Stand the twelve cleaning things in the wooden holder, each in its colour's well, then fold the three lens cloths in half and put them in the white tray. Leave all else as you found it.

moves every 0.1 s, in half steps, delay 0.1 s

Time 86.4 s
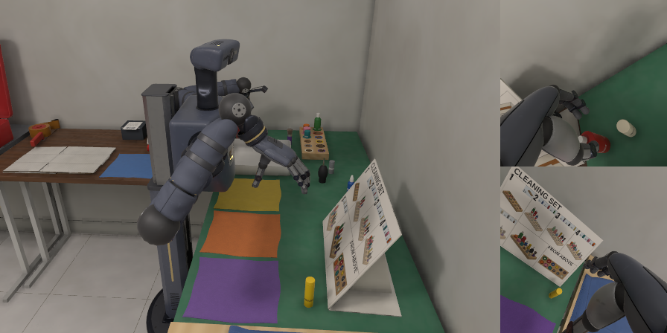C527 R522624468500600500600500493096t515488623i521606624m504606625r487607622l472604602e453634439 L495679743500600500505500400044t515482625i523423625m506423625r490460565l479461559e420638693

L540518499500528500500i500499500
L531532499500520500500i500499500
L522546500500512500500
L512556499500508500500
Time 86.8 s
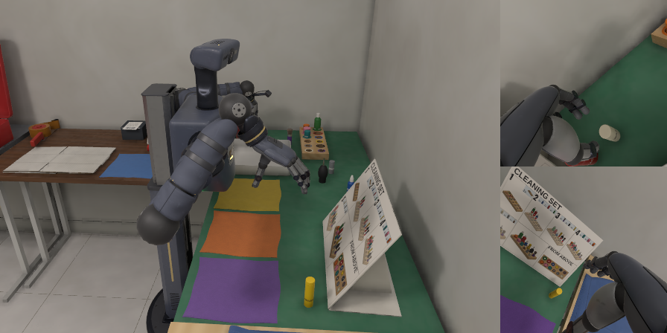C527 R522624468500600500600500493096t515488623i521606624m504606625r487607622l472604602e453634439 L505684743499600500484500401044t515483625i524423625m506423626r490460566l478461560e423639696

L503558501
L500550500499504498500e494518494
L500542500
L500532500500502500500
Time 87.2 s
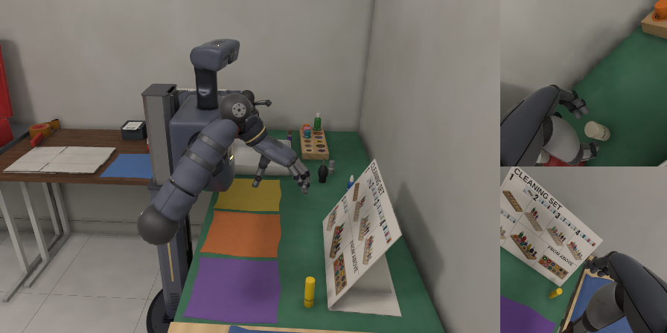C527 R522624468500600500600500493096t515488623i521606624m504606625r487607622l472604602e453634439 L506696743500600499480499402044t515483625i524423625m506423626r490460566l478461560e423641696

L499522498
L500510500
hold
hold
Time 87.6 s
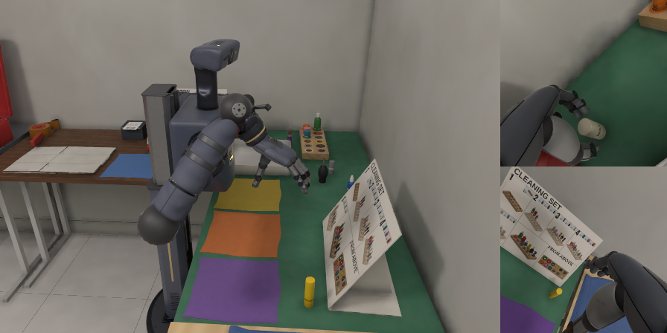C527 R522624468500600500600500493096t515488623i521606624m504606625r487607622l472604602e453634439 L506700743499600500480499402044t515483625i524423625m506423626r490460566l478461560e423643696

hold
Lt500494500i500505500m500506500
hold
Lm500506500
Lt500495500i500504500m500506500
Lt500495500i500504500m500506500
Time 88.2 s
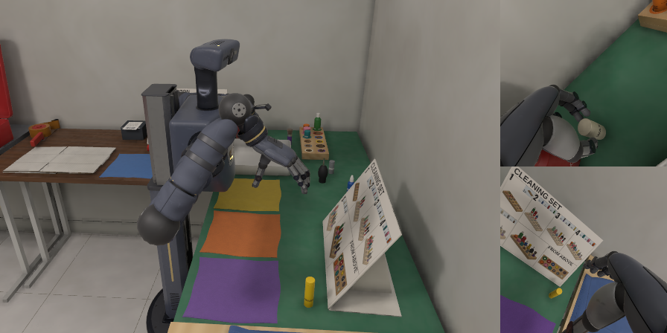C527 R522624468500600500600500493096t515488623i521606624m504606625r487607622l472604602e453634439 L506700743499600500480499402033t515477625i524428625m506430626r490460566l478461560e423643696

Lt500495499i500504500m500506499
Lt499495499i500504500m500506499
Lt499495500i500504500m500505500
Lt499501500i500504500m501500500
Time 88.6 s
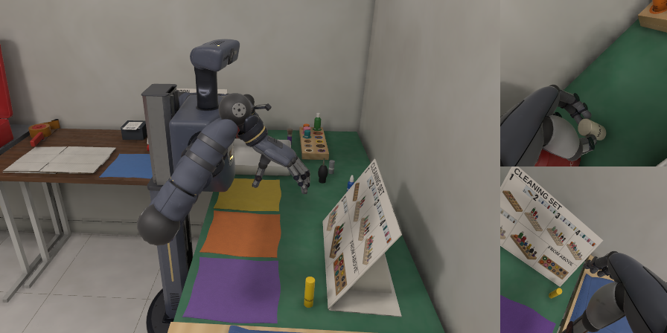C527 R522624468500600500600500493096t515488623i521606624m504606625r487607622l472604602e453634439 L506700743499600500480499402023t515472624i524433625m506436625r490460566l478461560e423643696

Lt500501500i500505500m500499500
Li500505500
Lt500495499i500500499m500503499
Lt501490498i499501499m500505498r500500498l500500498
